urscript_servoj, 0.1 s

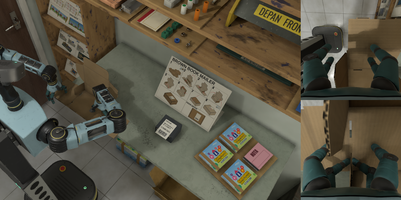R joints 82 31 -107 96 83 -71 -24, 443 -97 16, -4 0 -100, -2 100 0, 92, tips 20 -53 131, 19 55 132, -19 7 126, -19 -7 125. L joints 79 61 -104 127 -110 74 70, 354 204 35, 1 0 -100, 100 2 1, 89, tips 18 53 131, 19 -53 131, -19 -53 131, -19 53 131. Torso joints 776. Base. Camera -183 -880 1541, 48 33 -82, 61 -79 4
servoj([1.4380, 0.5326, -1.8651, 1.6708, 1.4479, -1.2349, -0.4160]) # right
rq_move(45) # right
set_thumb([0.020, -0.053, 0.131]) # right
set_index([0.019, 0.055, 0.132]) # right
set_middle([-0.019, 0.007, 0.126]) # right
set_ring([-0.019, -0.007, 0.125]) # right
servoj([1.3775, 1.0693, -1.8229, 2.2101, -1.9151, 1.2950, 1.2188]) # left
rq_move(51) # left
set_thumb([0.018, 0.053, 0.131]) # left
set_index([0.019, -0.053, 0.131]) # left
set_middle([-0.019, -0.053, 0.131]) # left
set_ring([-0.019, 0.053, 0.131]) # left
set_torso([0.776])
set_base([0.000, 0.000, 0.0000])

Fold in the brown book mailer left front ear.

servoj([1.4310, 0.5270, -1.8730, 1.6650, 1.4364, -1.2282, -0.4123]) # right
rq_move(79) # right
set_thumb([0.021, -0.049, 0.132]) # right
set_index([0.019, 0.045, 0.134]) # right
set_middle([-0.019, -0.005, 0.119]) # right
set_ring([-0.019, 0.005, 0.119]) # right
servoj([1.3744, 1.0397, -1.8175, 2.2043, -1.9097, 1.3006, 1.2410]) # left
set_index([0.019, -0.053, 0.132]) # left
set_middle([-0.019, -0.053, 0.132]) # left
set_base([0.000, 0.000, 0.0001])
